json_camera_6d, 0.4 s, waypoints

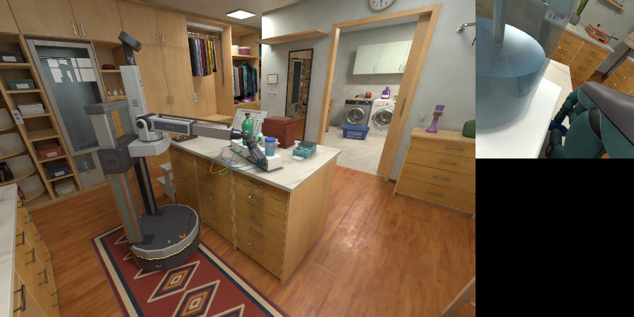R 169 52 1308, 21 86 47, 46 34 -82, 0, tips 14 38 105, 19 59 104, 7 33 70, -8 29 64, -17 31 56. Base. Camera 1475, -3 -92 -39
{"arm": {"position": [0.169, 0.052, 1.308], "rotation": [0.860, -0.395, 0.324, 0.463, 0.336, -0.820], "gripper": 0.000, "thumb": [0.014, 0.038, 0.105], "index": [0.019, 0.059, 0.104], "middle": [0.007, 0.033, 0.070], "ring": [-0.008, 0.029, 0.064], "little": [-0.017, 0.031, 0.056]}, "base": [0.000, 0.000, 0.000]}

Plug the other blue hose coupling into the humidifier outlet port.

{"arm": {"position": [0.169, 0.052, 1.311], "rotation": [0.858, -0.394, 0.330, 0.468, 0.334, -0.818], "gripper": 0.000, "thumb": [0.021, 0.064, 0.083], "index": [0.025, 0.036, 0.084], "middle": [0.007, 0.033, 0.070], "ring": [-0.009, 0.029, 0.063], "little": [-0.016, 0.031, 0.056]}, "base": [0.000, 0.000, 0.000]}
